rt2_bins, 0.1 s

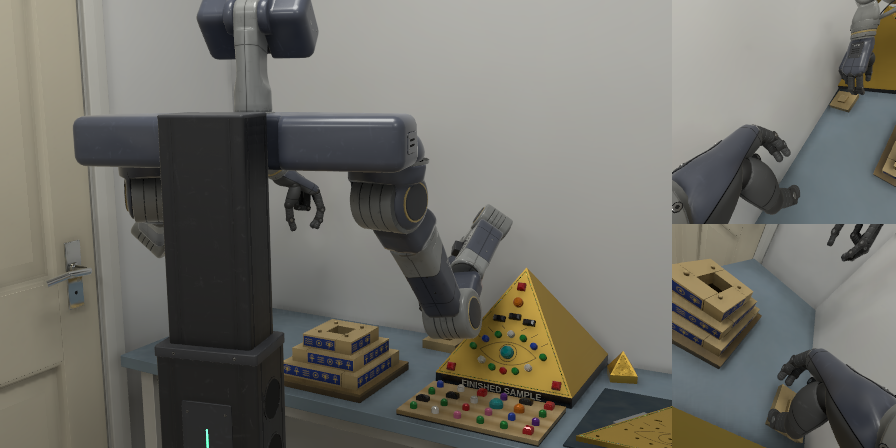R 548 -209 904, 0 0 -100, 30 95 0, 42, tips 15 18 124, 24 76 126, 6 75 125, -10 41 66, -21 39 60. L 591 122 1083, 0 0 -100, -76 64 0, 42, tips 15 -18 124, 24 -75 125, 7 -75 125, -10 -40 66, -21 -39 59. Base. Camera -1164 -520 1423, 94 30 -18, 30 -95 -2

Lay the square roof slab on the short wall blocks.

0 131 128 124 128 128 128 117 128 123 128 128 134 128 128 133 128 128 128 128 128 128 128 128 128 128 128 128 128 144 128 128 128 128 128 128 128 128 128 128 128 128 128 128 128 128 128 128
